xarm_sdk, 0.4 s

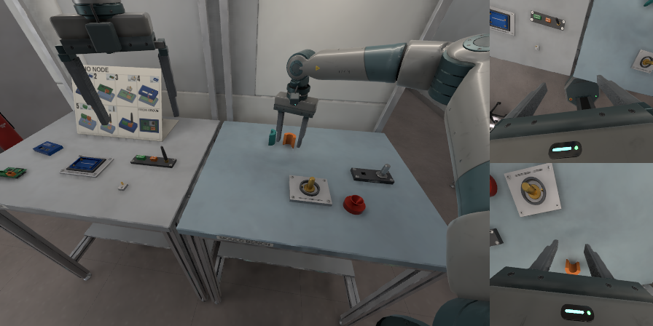R 676 -326 94, -1 0 -100, 66 75 0, 67. L 554 96 321, 0 0 -100, 0 -100 0, 128. Camera 138 -21 518, 72 -18 -67, -25 -97 0
right.set_servo_cartesian([676.4, -325.8, 94.5, -179.8, -0.5, 138.4])
right.set_gripper_position(444)
left.set_servo_cartesian([554.3, 96.4, 321.4, -179.9, 0.1, 0.1])
left.set_gripper_position(850)

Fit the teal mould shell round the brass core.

right.set_servo_cartesian([735.4, -322.2, 93.0, -180.1, -0.2, 100.2])
right.set_gripper_position(474)
left.set_servo_cartesian([554.1, 96.3, 321.5, -180.0, 0.1, 0.2])
